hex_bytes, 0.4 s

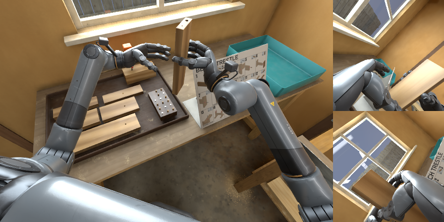R 50 281 440, -90 -2 43, 43 -1 90, 63, tips 17 7 124, 27 87 125, 6 87 125, -16 88 121. L -21 333 480, 91 12 -40, -40 1 -92, 94, tips 17 9 123, 29 -102 125, 6 -102 125, -18 -102 121. Base. Camera 1498, 0 80 60, 100 0 0

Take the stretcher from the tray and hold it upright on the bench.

4496D071D6E67EE8147EE8008008008008008008008008008008008005F583F76E81B3A1802049800800800800800800800800800800800800800800800
